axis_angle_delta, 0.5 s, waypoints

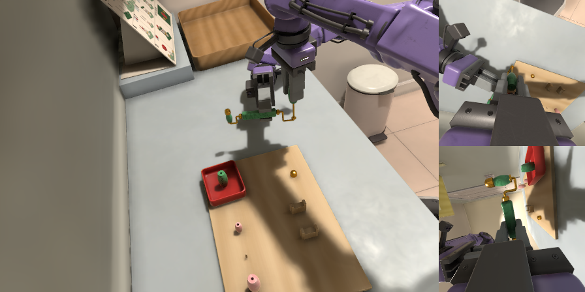R 540 51 109, -8 100 -2, -1 -2 -100, 19. L 475 49 165, -1 -1 -100, -46 89 -1, 21. Base. Camera 476 623 604, 23 -67 -71, -97 -15 -18

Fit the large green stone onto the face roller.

right position: 0.0 0.0 0.0; rotation: 0.70 -0.72 0.03 0.1; gripper: 0.0
left position: 0.0 0.1 -1.5; gripper: 1.3
base: 0.0 0.0 0.0
